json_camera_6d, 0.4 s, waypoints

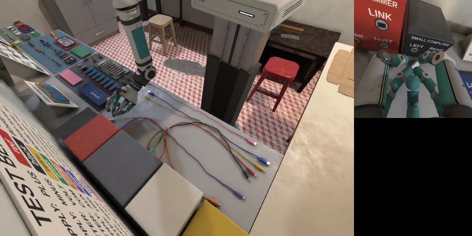R -300 -29 799, -64 76 10, -29 -36 89, 22, tips 0 -29 146, 28 -9 147, 4 6 146, 12 -17 93, -6 -3 146. Base. Camera 669, -3 -60 -80
{"arm": {"position": [-0.300, -0.029, 0.799], "rotation": [-0.713, -0.537, -0.452, -0.292, -0.358, 0.887], "gripper": 0.022, "thumb": [0.000, -0.029, 0.146], "index": [0.028, -0.009, 0.147], "middle": [0.004, 0.006, 0.146], "ring": [0.012, -0.017, 0.093], "little": [-0.006, -0.003, 0.146]}, "base": [0.000, 0.000, 0.000]}

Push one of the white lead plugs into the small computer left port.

{"arm": {"position": [-0.286, -0.032, 0.798], "rotation": [-0.737, -0.642, -0.208, -0.004, -0.304, 0.953], "gripper": 0.021, "thumb": [0.000, -0.029, 0.146], "index": [0.028, -0.009, 0.147], "middle": [0.003, 0.006, 0.145], "ring": [0.012, -0.017, 0.093], "little": [-0.005, -0.002, 0.145]}, "base": [0.000, 0.000, 0.000]}
